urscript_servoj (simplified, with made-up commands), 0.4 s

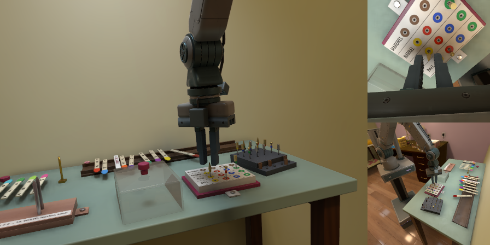R joints -24 38 2 104 -2 38 47, 520 219 63, 0 -1 -100, -34 -94 1, 15. Torso joints 561. Camera -25 176 232, 97 16 -16, 15 -99 -8
servoj([-0.4252, 0.6584, 0.0276, 1.8139, -0.0369, 0.6716, 0.8247])
rq_move(219)
set_torso([0.561])

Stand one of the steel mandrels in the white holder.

servoj([-0.2590, 0.6495, 0.0792, 1.7271, -0.0731, 0.7655, 0.6576])
